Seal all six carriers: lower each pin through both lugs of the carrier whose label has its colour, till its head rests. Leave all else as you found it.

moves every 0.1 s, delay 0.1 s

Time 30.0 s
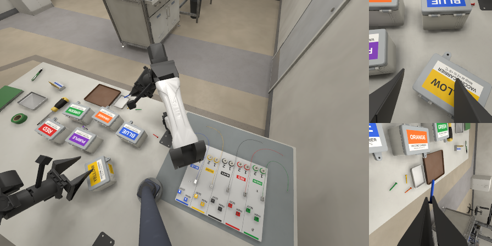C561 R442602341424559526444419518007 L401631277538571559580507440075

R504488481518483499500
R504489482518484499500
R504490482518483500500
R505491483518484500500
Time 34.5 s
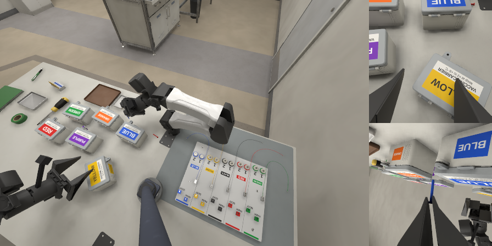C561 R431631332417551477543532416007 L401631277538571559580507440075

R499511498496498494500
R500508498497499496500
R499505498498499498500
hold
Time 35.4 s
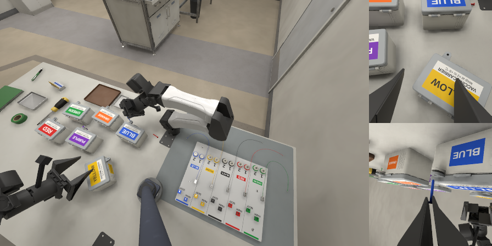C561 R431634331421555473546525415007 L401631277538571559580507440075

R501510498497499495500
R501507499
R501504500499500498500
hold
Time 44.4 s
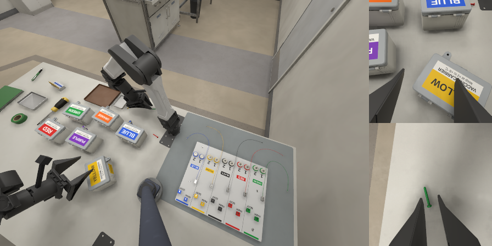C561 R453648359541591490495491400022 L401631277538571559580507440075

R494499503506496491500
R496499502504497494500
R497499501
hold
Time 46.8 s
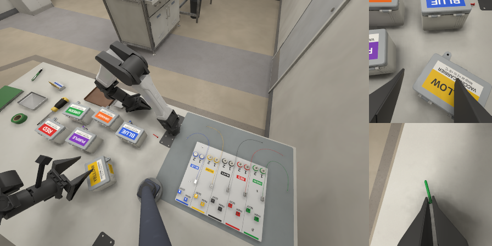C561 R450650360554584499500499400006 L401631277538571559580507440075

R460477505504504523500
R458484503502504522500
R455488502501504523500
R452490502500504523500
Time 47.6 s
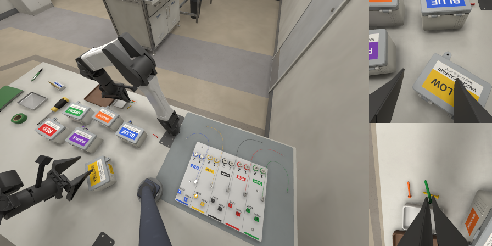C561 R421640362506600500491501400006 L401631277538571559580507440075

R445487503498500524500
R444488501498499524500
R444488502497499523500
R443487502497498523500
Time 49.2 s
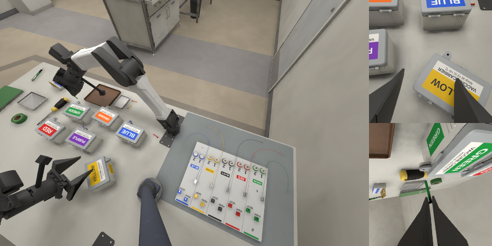C561 R353629363423559477519487403006 L401631277538571559580507440075

R494502499500498502500
hold
hold
R497506498499499500500
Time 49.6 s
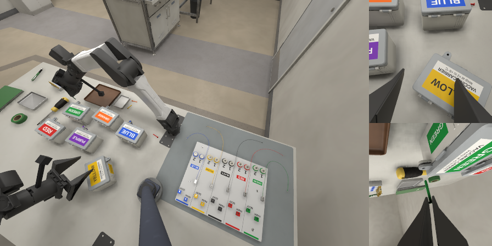C561 R351630363422557476521488403006 L401631277538571559580507440075

R497511498498499499500
R497512497
R497510497498499500500
hold
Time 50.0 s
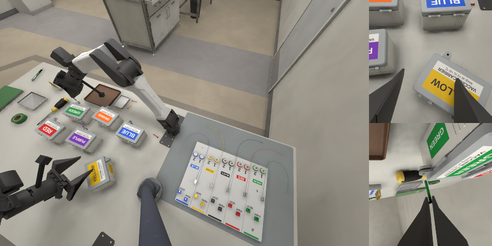C561 R350633362422558475521486403006 L401631277538571559580507440075

R498503498499499500500
hold
hold
R500500500500500500500
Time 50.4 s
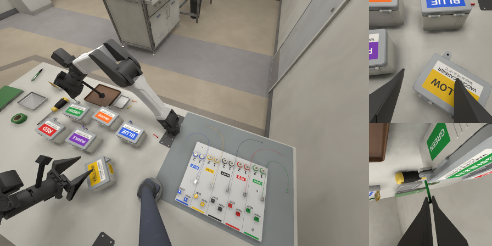C561 R350634363422557474521486403006 L401631277538571559580507440075

R501499502501500500500
R501499500501500500500
hold
hold
R502498502
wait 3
R502504500500500499500
R502509500500500498500
R501513501499500497500
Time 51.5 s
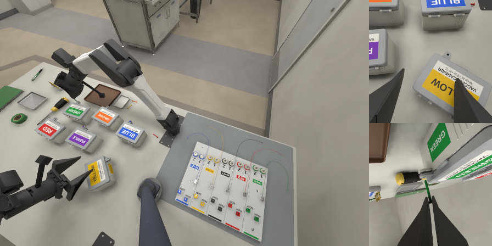C561 R350634362422558474522486403006 L401631277538571559580507440075

R501516502499501497500
R500514500499500497500
R501509502
hold
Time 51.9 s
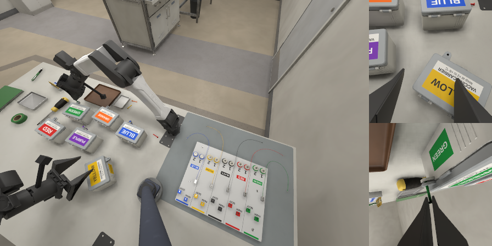C561 R350637363424559474521484403006 L401631277538571559580507440075

hold
R500508500500500499509
R499511501499500498500
R500513502499500498509
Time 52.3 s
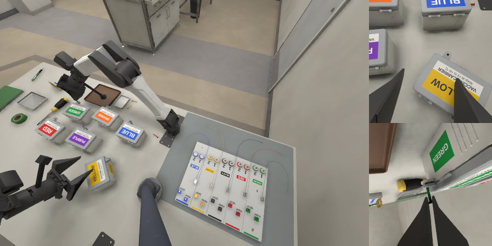C561 R350638363424559474521484403007 L401631277538571559580507440075

R499512500
hold
hold
hold
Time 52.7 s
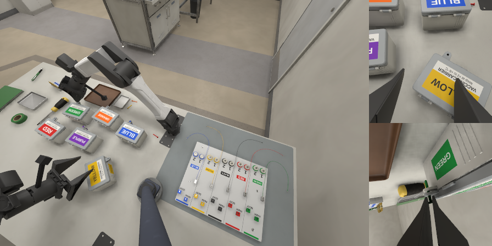C561 R350641363425560473521483404007 L401631277538571559580507440075

R500504501500500500510
R500505501500500500505
R500505500
hold
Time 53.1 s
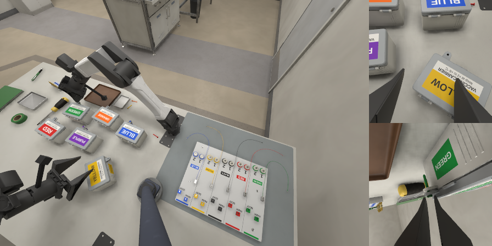C561 R350641363424560474521484404012 L401631277538571559580507440075

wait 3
R501495500500500500500
R504487501500501500500
R521484511501505499500
R538483520503508498510
R554484526504511497500
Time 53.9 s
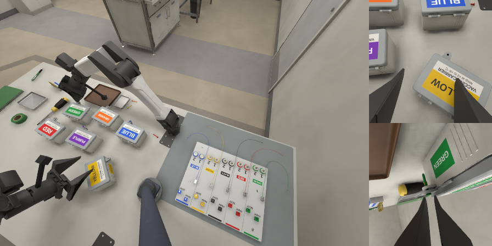C561 R352639364425561475519483403012 L401631277538571559580507440075

R561486525504512496500
R566491519504512495500
R569495514503512494500
R570502510502512493500
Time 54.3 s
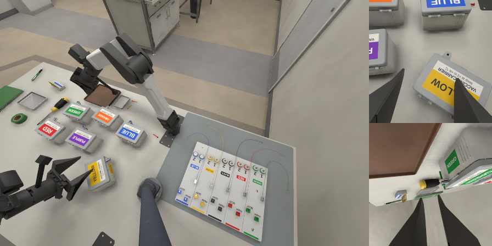C561 R370634372424564488505488401022 L401631277538571559580507440075

R570507508502512493500
R570514505502512493500
R569519501502511492500
R565526499502511492500
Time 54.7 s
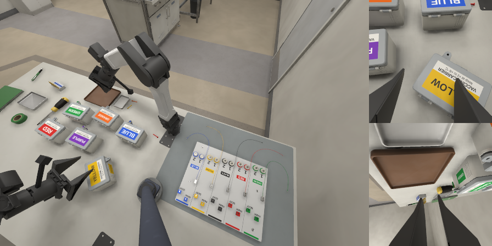C561 R393635376428569501490491401022 L401631277538571559580507440075

R561531497502510492500
R552532496501508493500
R542529495500506494500
R528521496500504496500
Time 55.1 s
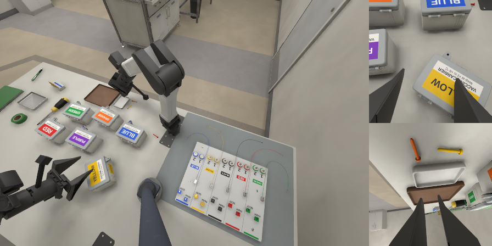C561 R414645375435576510478495403022 L401631277538571559580507440075

R518514497500503498500
R509507498501502499500
hold
hold
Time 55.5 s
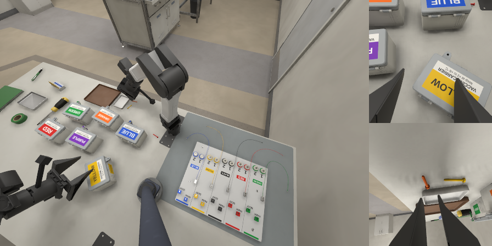C561 R421650374438578512474495404022 L401631277538571559580507440075

hold
R501508501500500499500
R501515501
R501519501500500498500
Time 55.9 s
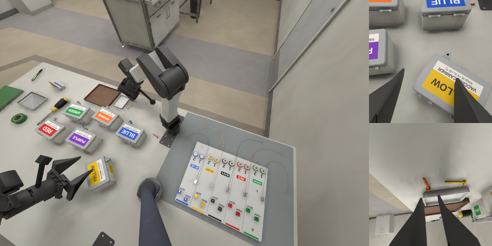C561 R421651374439578513474495404022 L401631277538571559580507440075

R501517500
R501513501
R500509501501499499500
R500506501
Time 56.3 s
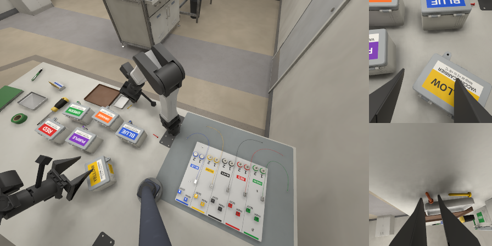C561 R421656374440579513474496404022 L401631277538571559580507440075

R500505500500500499478
R500505500500500499500
hold
hold
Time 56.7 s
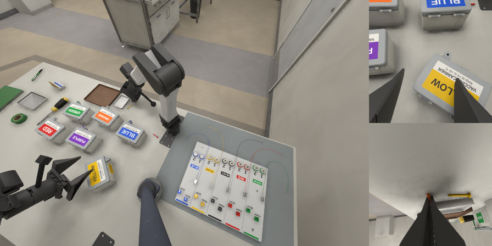C561 R421656374440579512474495403003 L401631277538571559580507440075

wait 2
R511497498501498499500
R520488495502496499500
R528480492501494499500
R531476491501493500500
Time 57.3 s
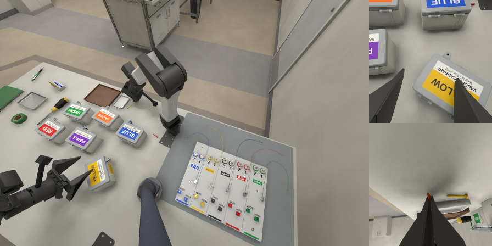C561 R425654373440579512477497403003 L401631277538571559580507440075

R540483484500491500500
R548493476499488500500
R553506466498485501500
R550516462497484502500
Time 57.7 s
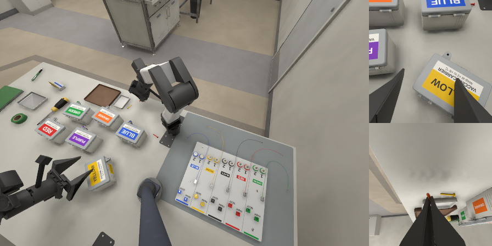C561 R439649368439579506487497401003 L401631277538571559580507440075

R534519469497488502500
R518518482
R506512493
hold
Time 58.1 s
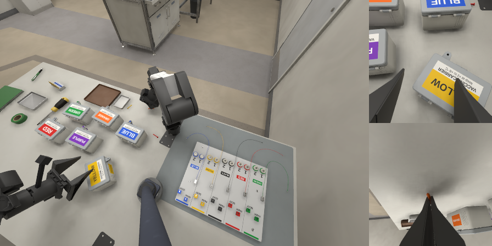C561 R449655359438578496500495400003 L401631277538571559580507440075

R501503498
hold
R501502498499499500520
hold
hold
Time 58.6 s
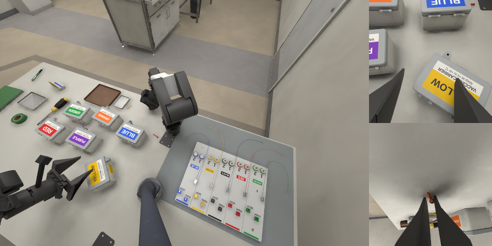C561 R450656360437578496500495400021 L401631277538571559580507440075

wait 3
R501493496499500500500
R501484495499501499500
R502478495496501494500
R503478496493501488500
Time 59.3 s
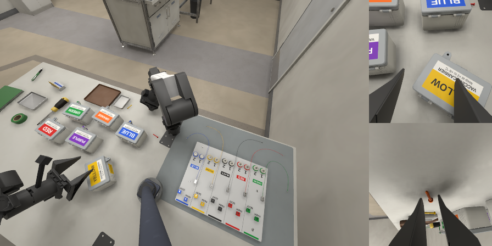C561 R450654358438578495500494400023 L401631277538571559580507440075

R503482496491501483500
R504487496491501480500
R504491496491501479500
R504494497493501478500
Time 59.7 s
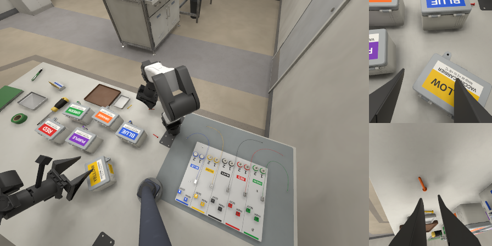C561 R451648357451587488498485401023 L401631277538571559580507440075

R504496499494500478500
R503498500496499477500
R503500501497499477500
R502501501498498477500
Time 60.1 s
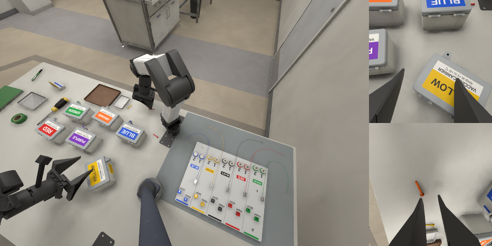C561 R453646356475595481493478403023 L401631277538571559580507440075

R501503502499498477500
R499503503501497477500
R498504504502496477500
R497504505504495478500
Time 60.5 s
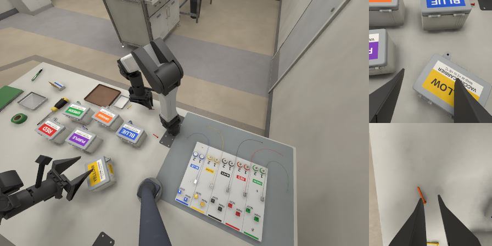C561 R454647356503598478489479403023 L401631277538571559580507440075

R496505505505495479500
R495504505506494479500
R493503504507493479500
R492502504507493480500
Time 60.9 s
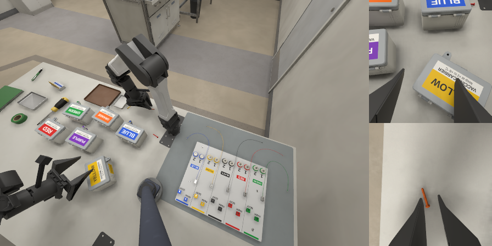C561 R453648358528595484491486401023 L401631277538571559580507440075

R492501504507493483500
R493500504507494486500
R494499503506496490500
R496499502504497493500
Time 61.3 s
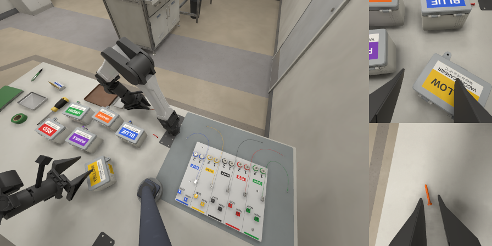C561 R450648359548587495497496400023 L401631277538571559580507440075

R497500501
hold
hold
hold
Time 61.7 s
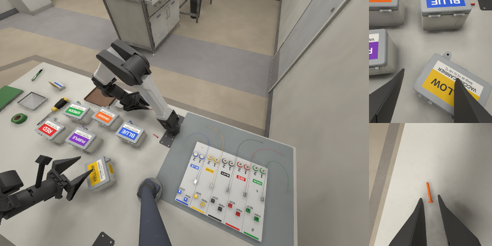C561 R449648359553585499499499400023 L401631277538571559580507440075

R500507501
R499513501
R499517500501499498500
R501516500
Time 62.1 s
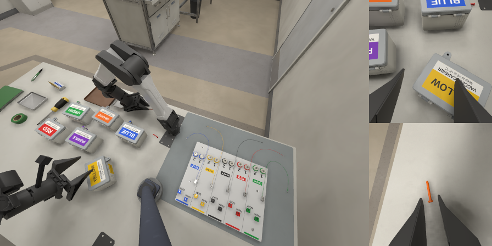C561 R449651359553585499499499400023 L401631277538571559580507440075

R501512500
R501509500
hold
R500506500500500499477
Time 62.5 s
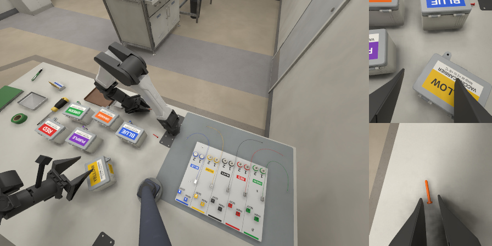C561 R449654360554584499500499400023 L401631277538571559580507440075

hold
hold
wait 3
R500496501
R499487501501500502500
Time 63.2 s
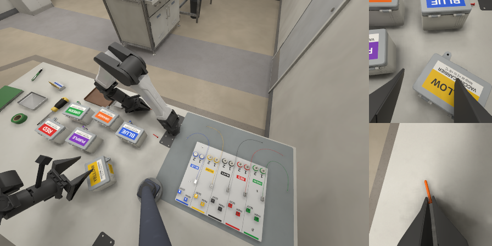C561 R449654359555583499500499400006 L401631277538571559580507440075

R493481499502501508500
R485479497504504516500
R479480496504506522500
R477482496504506524500
